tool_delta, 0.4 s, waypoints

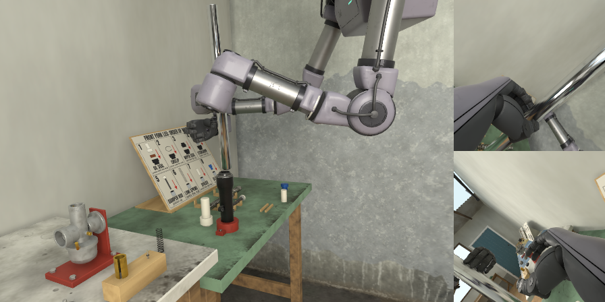R -81 109 1053, 25 0 -97, -97 0 -25, 45, tips 15 16 124, 23 77 125, 5 77 125, -11 40 66, -27 38 60. L -24 6 949, 47 9 88, 88 1 -47, 22, tips 15 -28 124, 22 -66 126, 5 -66 126, -12 -63 121, -31 -60 109. Base. Camera 415, -1 18 98, 100 6 0

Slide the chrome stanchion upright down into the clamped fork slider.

R500500500500500500501t500500500i500500500m500500500r500500500l500500500 L501499500500493502485t508452473i498530487m500518492r500505499l500499500 B500499500
